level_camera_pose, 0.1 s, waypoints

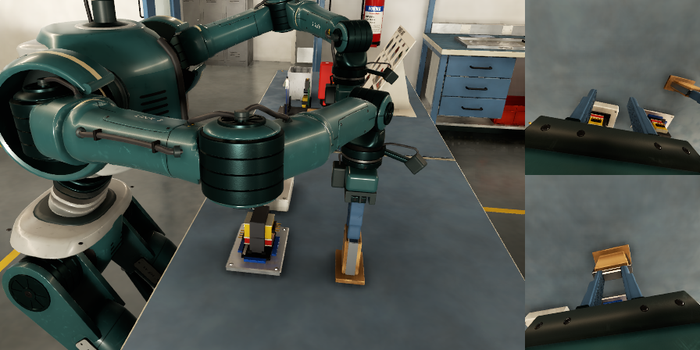R 162 414 668, -1 100 0, -15 0 -99, 31. L 175 341 898, 0 100 0, -15 0 -99, 55. Base. Camera 505, 0 43 90, 100 -1 0
R540604417499600500485500401031 L544585475500600500485500401055 B500500500

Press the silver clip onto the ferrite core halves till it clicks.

R541592417500600500486500401000 L544585475499600500485500401055
